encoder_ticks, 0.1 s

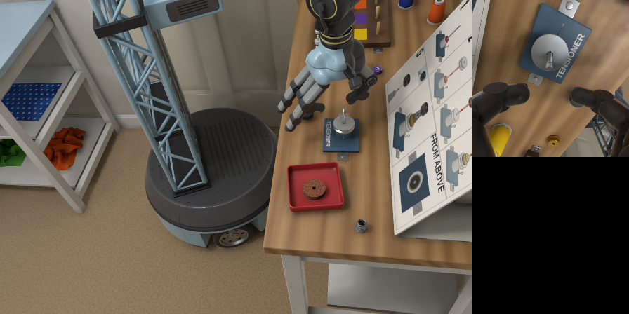R joints 71 33 11 115 -11 33 128, 337 -523 62, 0 -1 -100, -100 1 0, 49, tips 0 -37 158, 30 115 165, 0 35 161, -30 118 163. Torso joints 525. Camera 74 -1185 767, 1 65 -76, 96 -22 -17
2853,2421,2169,3355,1927,2422,3504,49,0,-37,158,30,115,165,0,35,161,-30,118,163,525

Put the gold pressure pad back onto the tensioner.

2834,2379,2178,3449,1915,2371,3521,50,0,-38,158,30,124,158,0,36,161,-30,124,158,524
